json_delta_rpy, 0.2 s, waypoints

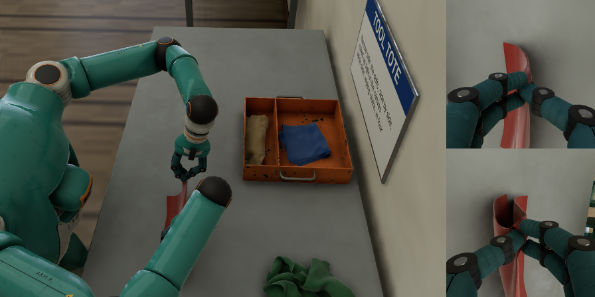R 409 -128 131, -40 -1 -92, -92 -1 40, 0, tips 0 -4 145, 12 7 146, -12 8 146. L 411 115 130, -23 -1 -97, 97 0 -23, 0, tips 0 7 145, 12 -2 145, -12 -2 146. Base. Camera 535 -664 1022, -2 70 -71, 100 3 0

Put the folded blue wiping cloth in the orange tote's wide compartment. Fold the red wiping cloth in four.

{"right": {"position": {"x": 4.9, "y": 0.1, "z": -0.5}, "rotation": {"roll": -0.2, "pitch": 6.5, "yaw": 0.0}, "thumb": {"thumb_x": 0.0, "thumb_y": 30.2, "thumb_z": -20.9}, "index": {"index_x": 0.0, "index_y": -24.3, "index_z": -13.4}, "middle": {"middle_x": 0.0, "middle_y": -24.3, "middle_z": -13.3}}, "left": {"position": {"x": 7.8, "y": 0.2, "z": 0.0}, "rotation": {"roll": 0.0, "pitch": 1.0, "yaw": 0.0}, "thumb": {"thumb_x": 0.0, "thumb_y": -28.9, "thumb_z": -19.0}, "index": {"index_x": 0.0, "index_y": 20.0, "index_z": -11.9}, "middle": {"middle_x": 0.0, "middle_y": 23.0, "middle_z": -14.1}}, "base": {"forward": 0.1, "left": 0.1, "turn_left": 0.0}}
